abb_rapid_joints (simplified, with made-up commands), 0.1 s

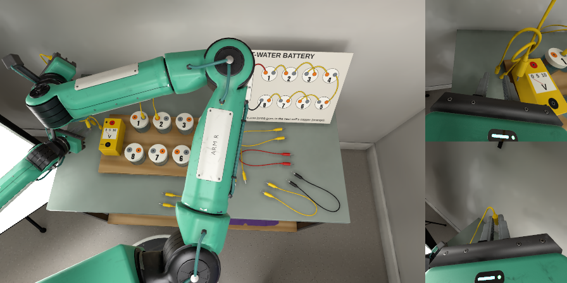R joints 116 36 -102 119 -138 80 60, 654 -120 469, 92 -4 -39, 18 -85 50, 11. L joints 54 25 -76 92 -149 39 33, 677 -43 81, 58 -56 -58, -69 -72 0, 30. Torso joints 640. Base. Camera 66 -291 1062, 34 -16 -93, -42 -91 1
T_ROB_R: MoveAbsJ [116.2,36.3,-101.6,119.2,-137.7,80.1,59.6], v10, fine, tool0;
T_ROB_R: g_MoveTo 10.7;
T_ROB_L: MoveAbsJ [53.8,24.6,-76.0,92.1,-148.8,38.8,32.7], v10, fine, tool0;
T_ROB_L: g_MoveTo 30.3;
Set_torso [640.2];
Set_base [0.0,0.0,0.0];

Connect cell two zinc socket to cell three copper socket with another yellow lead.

T_ROB_R: g_MoveTo 0.0;
T_ROB_L: MoveAbsJ [54.3,21.4,-76.1,87.2,-148.4,37.1,31.5], v200, fine, tool0;
